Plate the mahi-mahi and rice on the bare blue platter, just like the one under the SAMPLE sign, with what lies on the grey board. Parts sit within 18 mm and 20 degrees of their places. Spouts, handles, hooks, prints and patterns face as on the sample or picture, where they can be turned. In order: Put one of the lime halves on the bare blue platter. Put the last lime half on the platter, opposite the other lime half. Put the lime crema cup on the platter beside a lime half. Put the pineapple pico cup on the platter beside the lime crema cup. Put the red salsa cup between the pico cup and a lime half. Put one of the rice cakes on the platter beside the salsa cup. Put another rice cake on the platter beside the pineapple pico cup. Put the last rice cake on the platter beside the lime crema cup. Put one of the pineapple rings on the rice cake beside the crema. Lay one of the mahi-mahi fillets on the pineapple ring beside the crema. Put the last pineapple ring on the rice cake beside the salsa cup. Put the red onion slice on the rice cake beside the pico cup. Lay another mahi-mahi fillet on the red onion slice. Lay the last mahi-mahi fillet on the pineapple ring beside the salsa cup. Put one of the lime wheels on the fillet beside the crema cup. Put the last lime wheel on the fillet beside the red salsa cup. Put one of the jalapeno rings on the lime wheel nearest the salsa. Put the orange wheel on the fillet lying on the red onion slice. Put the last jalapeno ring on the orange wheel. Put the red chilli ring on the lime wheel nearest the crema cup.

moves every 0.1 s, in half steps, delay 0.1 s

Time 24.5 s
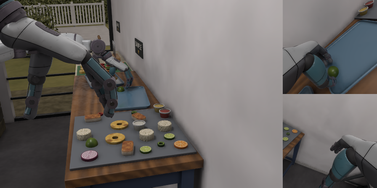C519 R467546366501600500600499509119t521486652i530630654m506630655e393550276 L466612620501600500400501508053t521479653i534405655m509405654e329553609

L500414480500502500500
L496410452500504500500
L493416420500506500500
L491444395500506502500
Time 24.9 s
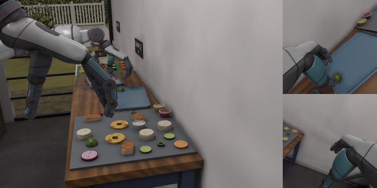C519 R467546366501600500600499509119t521486652i530630654m506630655e393550276 L466595615501600500400501509055t521480653i534405655m509404654e328551609

L490472379500506502500
L491492373498506500500
L491498373498506500500
L491500373498506500500
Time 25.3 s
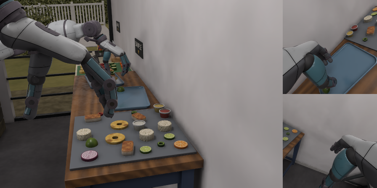C519 R467546366501600500600499509119t521486652i530630654m506630655e393550276 L464587591501600500401501514055t521480653i534405655m509404654e327550609

L488500372498506500500
L488500372498506500500
L490500371498506500500
L490500371498506500500e547516500
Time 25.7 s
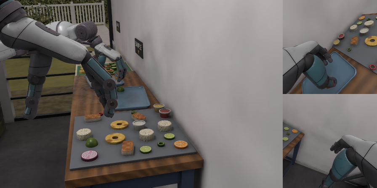C519 R467546366501600500600499509119t521486652i530630654m506630655e393550276 L461587564501600500402501518055t521480653i534405655m509404654e331552609

L491500373500506500500
L491498373500506500500
L488500372498508500500
L489500374
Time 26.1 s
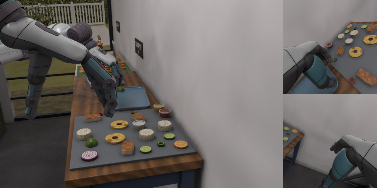C519 R467546366501600500600499509119t521486652i530630654m506630655e393550276 L459587536501600500402501522055t521480653i534405655m509404654e343557608

L491500373500506500500e598530479
L490500371500506500500e605526473
L490498371500508502500
L488500372
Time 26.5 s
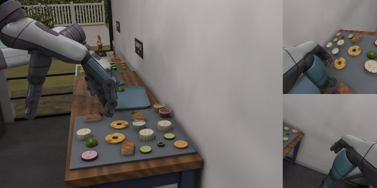C519 R467546366501600500600499509119t521486652i530630654m506630655e393550276 L457587509501600500403501526055t521480653i534405655m509404654e363563604

L491502373500506500500
L489510375500506498500e615524438
L490522379500506500500e609522435
L490544400498506500500
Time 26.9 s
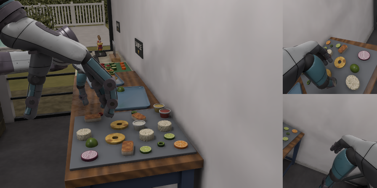C519 R467546366501600500600499509119t521486652i530630654m506630655e393550276 L455587482501600500405501530055t521480653i534405655m509404654e389569592

L494562426
L494568456500502500500
L495562479
L498548492
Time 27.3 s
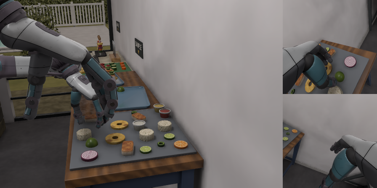C519 R467546366501600500600499509119t521486652i530630654m506630655e393550276 L453599465500600500405500533055t521480653i534405655m509404654e401577581

L499534496
L500516500
hold
hold
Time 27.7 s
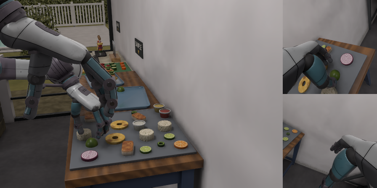C519 R467546366501600500600499509119t521486652i530630654m506630655e393550276 L453607464500600500406500533055t521480653i534405655m509404654e400582581

L500500500
L500500500498502500500
L500500500498508500500
L500500502500516500500
L498500502500526500500e481488516
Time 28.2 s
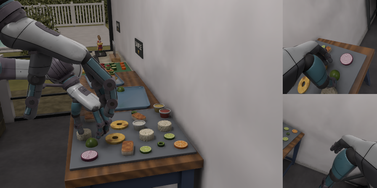C519 R467546366501600500600499509119t521486652i530630654m506630655e393550276 L453607464500600499406500535055t521480653i534405655m509404654e399582582

L500500502500534500500
L500500502500538500500
L500500500498540500500
L500500500498540500500
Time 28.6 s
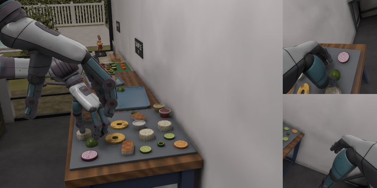C519 R467546366501600500600499509119t521486652i530630654m506630655e393550276 L453607464500600500417500556055t521480653i534405655m509404654e396580585

L500500502498538500500
L498500502498538500500
L498500502500538500500
L500502502500538500500e500492502
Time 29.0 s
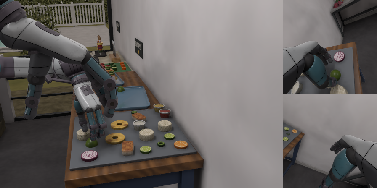C519 R467546366501600500600499509119t521486652i530630654m506630655e393550276 L453606464501600499436501577055t521480653i534405655m509404654e393579587

L500502502498538502500
L500500502498538502500
L500498500500538500500
L500500502500538500500
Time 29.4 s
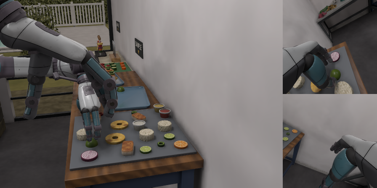C519 R467546366501600500600499509119t521486652i530630654m506630655e393550276 L453607465500600499460501592055t521480653i534405655m509404654e393578587

L498500502500538500500
L498500502500538502500
L500500502500538502500
L500500500500538500500
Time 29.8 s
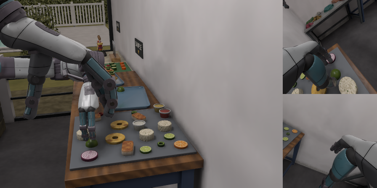C519 R467546366501600500600499509119t521486652i530630654m506630655e393550276 L453607465500600499488501599055t521480653i534405655m509404654e396580585

L500500500500538500500
L500500500500538502500e530498477
L500500502500538502500
L500500500502532500500
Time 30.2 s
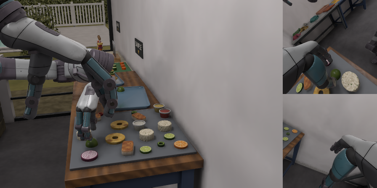C519 R467546366501600500600499509119t521486652i530630654m506630655e393550276 L453607465500600499516501599055t521480653i534405655m509404654e401581581

L500502500502522500500
L500500500
L500500500500502502500
hold
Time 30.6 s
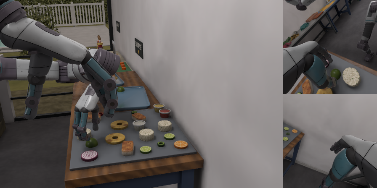C519 R467546366501600500600499509119t521486652i530630654m506630655e393550276 L453607465500600499533501594055t521480653i534405655m509404654e405581577

L500500500500500500500
L500500502
L500504502
L500510502
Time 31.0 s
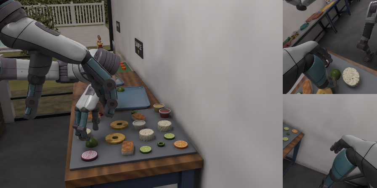C519 R467546366501600500600499509119t521486652i530630654m506630655e393550276 L453607465500600499533501594055t521480653i534405655m509404654e405581577

L500512502
L500510502
L500510502
L500510500
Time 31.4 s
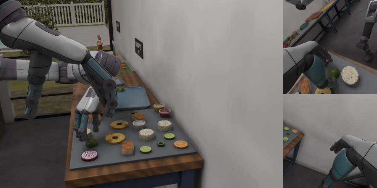C519 R467546366501600500600499509119t521486652i530630654m506630655e393550276 L453609466500600499533501594055t521480653i534405655m509404654e404582578

L500510500
L500510500
L500510500
L500510500
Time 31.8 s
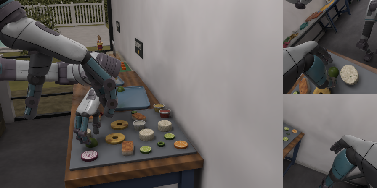C519 R467546366501600500600499509119t521486652i530630654m506630655e393550276 L453611466500600499533501594055t521480653i534405655m509404654e404583578

L500512500
L500512500
L500510500
L500510500
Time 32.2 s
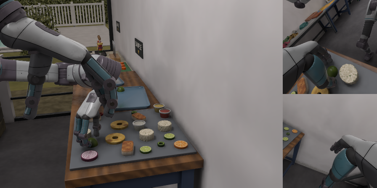C519 R467546366501600500600499509119t521486652i530630654m506630655e393550276 L453613466500600499533501594055t521480653i534405655m509404654e403585578

L500510500
L500510500
L500508500
hold
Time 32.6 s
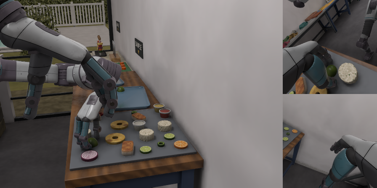C519 R467546366501600500600499509119t521486652i530630654m506630655e393550276 L453616466500600499533501594055t521480653i534405655m509404654e403586578

L500502500
L500500500
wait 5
Lt500496500i500503500m500503500
Lt500495500i500505500m500505500
Lt500495500i500505500
Lt500495500i500505500m500505500
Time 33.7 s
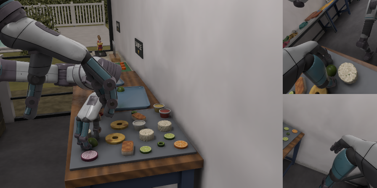C519 R467546366501600500600499509119t521486652i530630654m506630655e393550276 L453616466500600499533501594049t521477653i534408655m509407654e403586578

Lt500496500i500505500m500505500
Lt500496500i500505500m500505500
Lt500495500i500505500m500505500
Lt500495500i500505500m500505500
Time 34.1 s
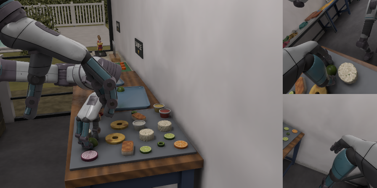C519 R467546366501600500600499509119t521486652i530630654m506630655e393550276 L453616466500600499533501594039t521473653i534414655m509413654e403586578

Lt500500499i500505500m499500500
Lt500498499i500501500m500501500
Lt500495499
Lt500494499m500502499
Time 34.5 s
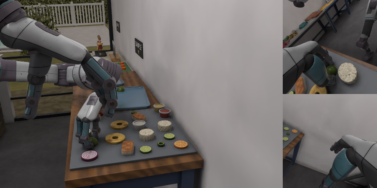C519 R467546366501600500600499509119t521486652i530630654m506630655e393550276 L453616466500600499533501594035t521472653i534418655m509415654e403586578

L500496500
L500490500i499502499
L500480500
L500470500
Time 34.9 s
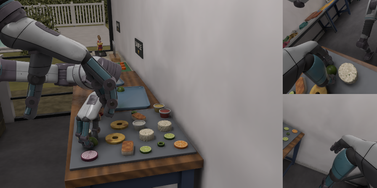C519 R467546366501600500600499509119t521486652i530630654m506630655e393550276 L453615466500600499533501594033t521470653i534417655m509415654e403585578

L500462500
L500460500
L500470500
L500486500
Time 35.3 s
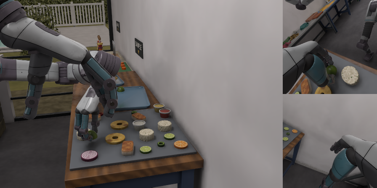C519 R467546366501600500600499509119t521486652i530630654m506630655e393550276 L453608466500600499533501594033t521470653i533417654m509416654e404583577

hold
hold
L500494500
L500486500
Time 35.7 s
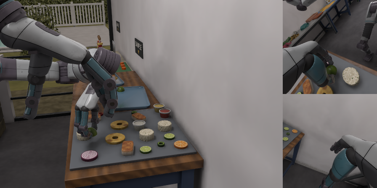C519 R467546366501600500600499509119t521486652i530630654m506630655e393550276 L453606466500600499533501594033t521470653i533417654m509416654e405582577

L500476502500492500500
L501470504500484500500
L502462510500474500500e484472522
L503456516500464500500
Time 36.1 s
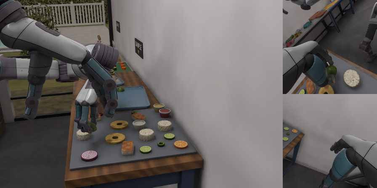C519 R467546366501600500600499509119t521486652i530630654m506630655e393550276 L453600466500600499525501597033t521470653i533417654m509416654e404580578

L504452526500460500500
L504456536500460500500
L508464547500462498500
L509474551500462500500
